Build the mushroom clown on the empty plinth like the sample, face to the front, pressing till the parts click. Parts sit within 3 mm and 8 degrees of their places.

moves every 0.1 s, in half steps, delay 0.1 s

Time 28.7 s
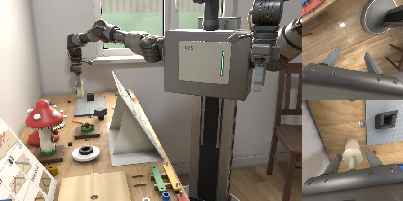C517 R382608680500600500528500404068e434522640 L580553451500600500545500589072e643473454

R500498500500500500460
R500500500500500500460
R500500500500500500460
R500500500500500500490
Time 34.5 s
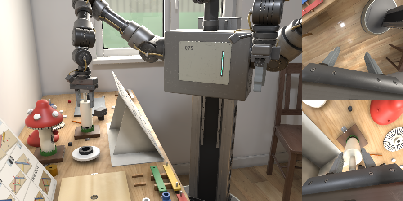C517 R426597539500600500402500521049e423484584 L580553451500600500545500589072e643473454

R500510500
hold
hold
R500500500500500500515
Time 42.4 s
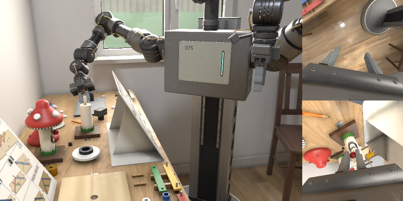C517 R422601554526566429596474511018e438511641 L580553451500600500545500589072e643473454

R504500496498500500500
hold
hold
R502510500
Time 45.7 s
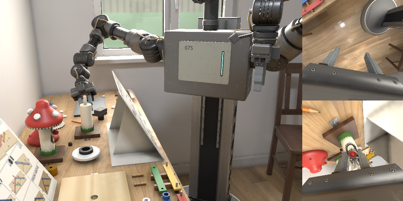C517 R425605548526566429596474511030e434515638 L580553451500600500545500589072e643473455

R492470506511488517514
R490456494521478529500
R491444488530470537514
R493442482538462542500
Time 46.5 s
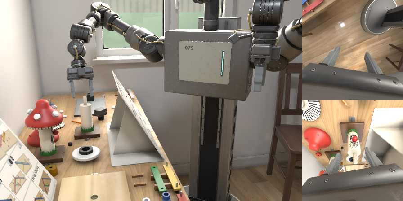C517 R422587546513593467590503544068e431499626 L580553451500600500545500589072e643473454

R513468473535462522500
R519478473531466518500
R519492479521476511500
R513502487512486505500
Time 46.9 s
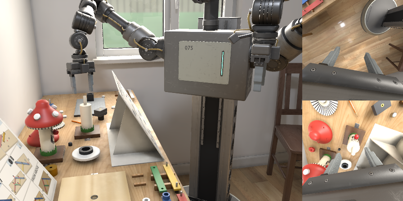C517 R425580541502600494573503568068e427484602 L580553451500600500546500589072e643473454

R502504496504494500500
hold
hold
R502498500
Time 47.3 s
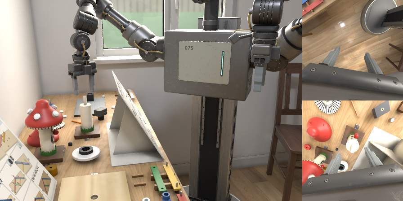C517 R426581539500600500569500573068e427481594 L580553451500600500545500589072e643473454

R502504500
R498518500
R496536500
R498558500
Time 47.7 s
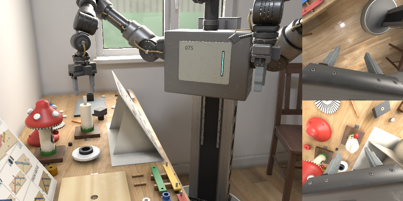C517 R426582539500600500569500573068e426482594 L580553451500600500545500589072e643473454

R500566500
R500560500
R500544500
R500530500
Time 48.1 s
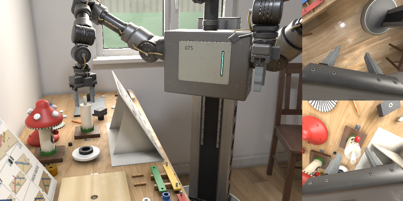C517 R426595539500600500569500573068e420490590 L580553451500600500545500589072e643473454

R500518500500500500460
R502508500500500500460
R502502500500500500460
R500500500500500500460
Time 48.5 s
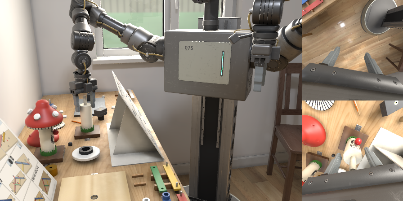C517 R426600539500600500569500573068e418493588 L580553451500600500545500589072e643473454

R500498500500500500490
R500498500500500502490
R500500500500506502490
R500500500500518500500
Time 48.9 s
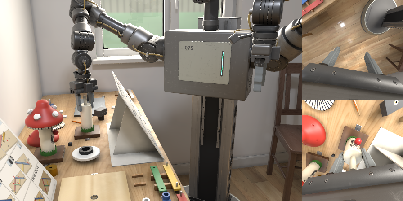C517 R426600539500600500569500573049e418493588 L580553451500600500545500589072e643473454

R500498500500530500500
R500498500500538500500
R500498500500544500500
R500498500500550500500
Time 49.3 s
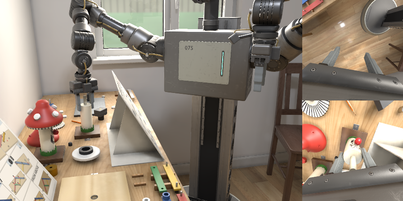C517 R426600539500600500582500557049e418493588 L580553451500600500545500589072e643473454

R500498500500556500500
R500498500500558500500
R500500500500560500500
R500500500500560502500
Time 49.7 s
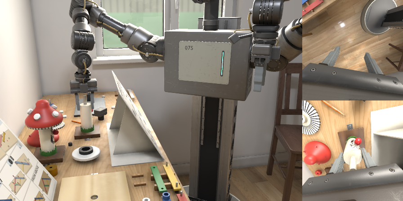C517 R426600539500600500598500521049e418492588 L580553451500600500545500589072e643473454

R500498500500558502500
R500498500500558500500
R498498500500554500500
R500498500500548500500
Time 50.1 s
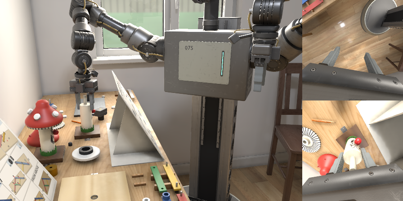C517 R426600539500600500597500476049e418492588 L580553451500600500545500589072e643473454

R500498500500544502500
R500498500500536502500
R500498500500526500500
hold
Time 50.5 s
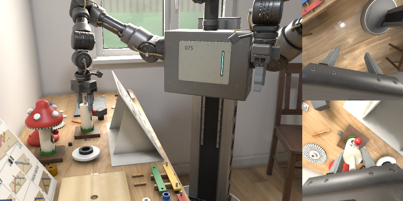C517 R426599539500600500584500446049e418492588 L580553451500600500545500589072e643473454

R500500500500504500500
hold
hold
R500504500500502502500
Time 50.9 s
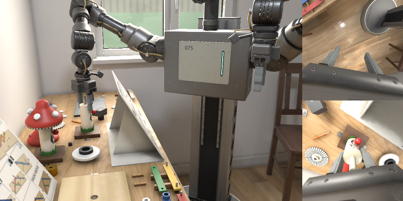C517 R426600539500600500581500441049e418492588 L580553451500600500545500589072e643473454

R500510502500506502500
R498512500500506500500
R498518500
R498524500
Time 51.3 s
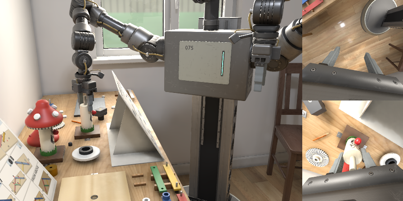C517 R426600539500600500579500439049e418493587 L580553451500600500545500589072e643473454

R498526502
hold
R498526500
hold
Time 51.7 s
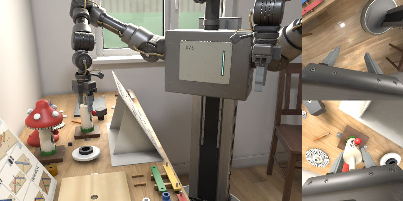C517 R426600539500600500579500439049e418493587 L580554451499600500546500589072e643473454

hold
R500514500
R500502500500500500515
R500498500
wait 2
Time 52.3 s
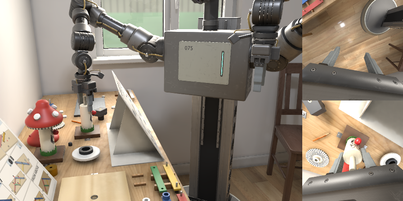C517 R426600539500600500579500439049e418493587 L580554451500600500545500589072e643473454

R502498500
R500488502
R498474500
R498462498
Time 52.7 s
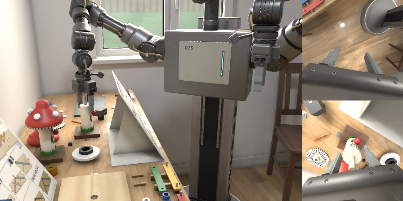C517 R426599539500600500579500439064e419492588 L580553451500600500545500589072e643473454

R494458494500500500496
R473466483500498500500
R447476473502496500491
R425490480502494500500
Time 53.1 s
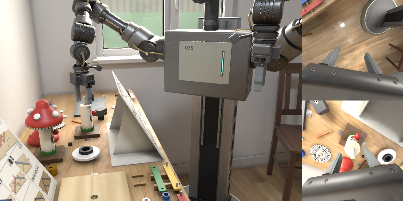C517 R425592538500600500579500439062e422487589 L580553451500600500545500589072e643473454

R410502498500492500495e494510496
R401514527498492500500e491520516
R401522551500492500496
R407530568500490502500
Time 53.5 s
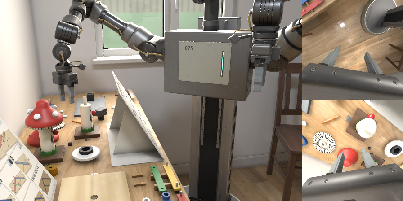C517 R405591537500600500583500444050e421489588 L580554451500600500545500589072e643473455

R412536574500490502500
R420546574500492500500
R429554571500492500500
R445560555500494502500
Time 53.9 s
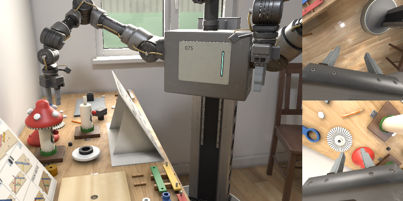C517 R388597550500600500586500449046e418496596 L580553451500600500545500589072e643473455

R462562538502496502500
R481548519
R494532506e492516496
R498514500500500502500
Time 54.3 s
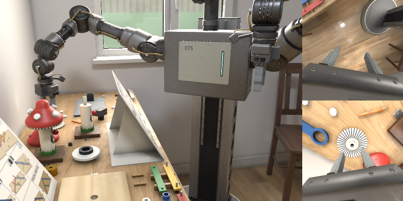C517 R377609561501600500588500452046e414505597 L580553451500600500545500589072e643473455

R500504500
hold
hold
hold
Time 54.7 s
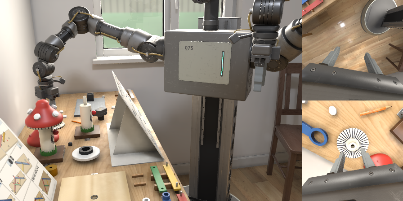C517 R377612561500600500588500452046e414506597 L580553451500600500545500589072e643473454

hold
hold
R500498498
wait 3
R502516502
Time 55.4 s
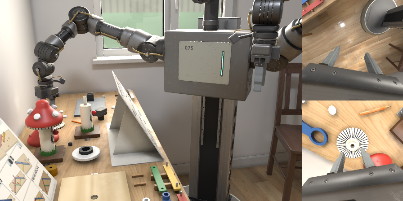C517 R377612561500600500588500452046e414506596 L580553451500600500545500589072e643473454

R504536502
R502552502
R500558502
R500546500
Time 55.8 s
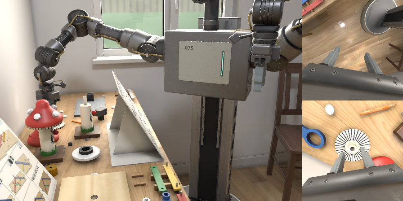C517 R377617561500600500588500452046e412511596 L580553451500600500545500589072e643473454

R500530500
R502514500
hold
hold
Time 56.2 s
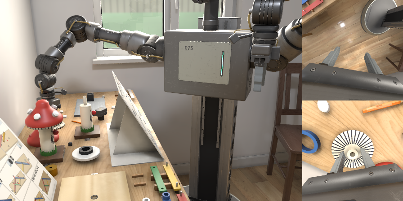C517 R377626561500600500588500452046e410516596 L580553451500600500545500589072e643473454

R500500500500500500460
R500500500500500500460
R500498500500500500460
R500498500500500500460
R500500500500500500471
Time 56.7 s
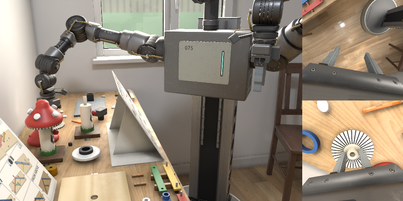C517 R377626561500600500588500452029e410516596 L580553451500600500545500589072e643473454

hold
hold
hold
R500482500
R502462498
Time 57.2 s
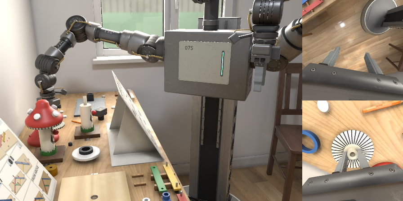C517 R377626561500600500588500452029e410516596 L580553451500600500545500589072e643473454

R510428492500498500500e518446505
R521400487500496500500e528424505
R535384478500494500500e536412506
R549384472500492498500
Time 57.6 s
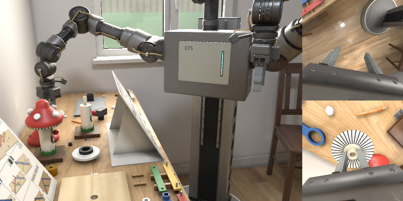C517 R380609559499600500589500454029e414506597 L580553451500600500545500589072e643473455

R560390467500492498500
R568396461500492498500
R580404456500490500500
R592418452502490500500
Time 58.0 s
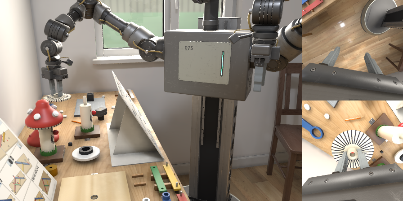C517 R393586551499600500591500460029e423488598 L580553451500600500545500589072e643473454

R604438451500490498500e537448488
R610462453500490498500e531458485
R604492463500492498500e515478483
R589518474500494498500e501494480
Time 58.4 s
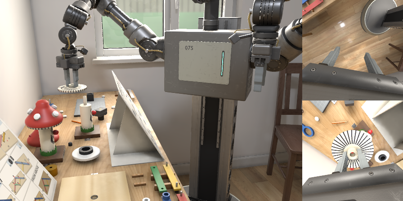C517 R415574542499600500594501466029e431477596 L580553451500600500545500589072e643473454

R559528485
R528528493498498498500
R510518496498498498500
hold
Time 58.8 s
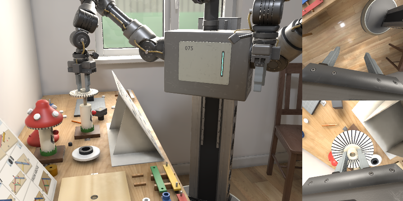C517 R426579539500600500595500468029e431477593 L580553451500600500545500589072e643473455

hold
hold
R500504500
R498512500
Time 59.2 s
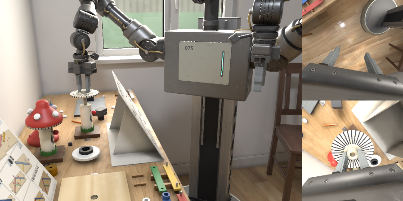C517 R426580539500600500595500469029e430477593 L580553451500600500545500589072e643473455

R500514500
R500510500
hold
hold
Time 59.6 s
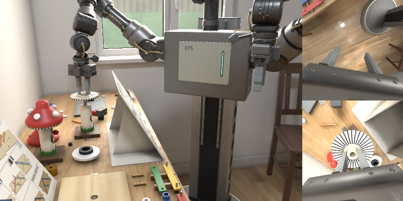C517 R426582539500600500595500469029e429479592 L580553451500600500545500589072e643473455

R500500500
hold
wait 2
R502512500
R502524500
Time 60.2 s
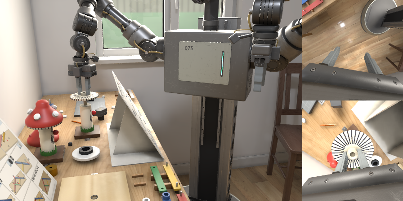C517 R426583539500600500595500469029e428479592 L580553451500600500545500589072e643473455

R500534500
R500538500
R500530500
R500516500
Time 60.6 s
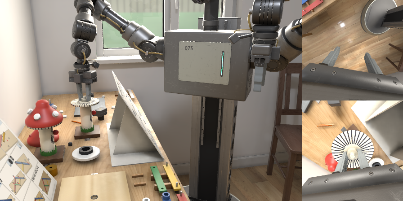C517 R426589539500600500595500469029e425483590 L580553451500600500545500589072e643473455

R500506500
hold
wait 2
R500500500500500500513
hold
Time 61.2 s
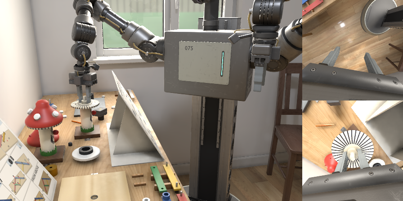C517 R426592539500600500595500469029e424484589 L580553451500600500545500589072e643473455

hold
hold
R500492500
R500478500
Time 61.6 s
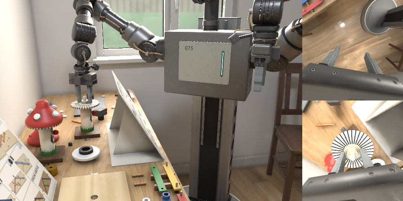C517 R426592539500600500595500469042e424484589 L580553451500600500545500589072e643473455

R492460496500492500507
R479444487500478502500
R461448474500464500507
R442470463500452500500
